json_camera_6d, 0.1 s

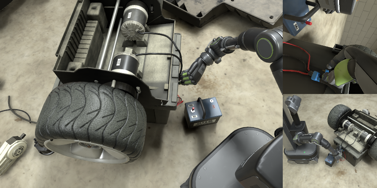R 179 -65 1000, -77 15 62, -17 89 -43, 7, tips 17 34 113, 19 65 113, 6 50 70, -12 46 64, -26 44 58. Camera 1119, -10 -47 -88
{"arm": {"position": [0.179, -0.065, 1.000], "rotation": [0.617, 0.435, 0.656, -0.169, 0.887, -0.429], "gripper": 0.007, "thumb": [0.017, 0.034, 0.113], "index": [0.019, 0.065, 0.113], "middle": [0.006, 0.050, 0.070], "ring": [-0.012, 0.046, 0.064], "little": [-0.026, 0.044, 0.058]}}

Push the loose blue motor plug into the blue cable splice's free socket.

{"arm": {"position": [0.177, -0.066, 1.000], "rotation": [0.615, 0.432, 0.660, -0.165, 0.888, -0.428], "gripper": 0.001, "thumb": [0.016, 0.038, 0.113], "index": [0.020, 0.060, 0.112], "middle": [0.006, 0.050, 0.071], "ring": [-0.012, 0.046, 0.063], "little": [-0.026, 0.044, 0.058]}}
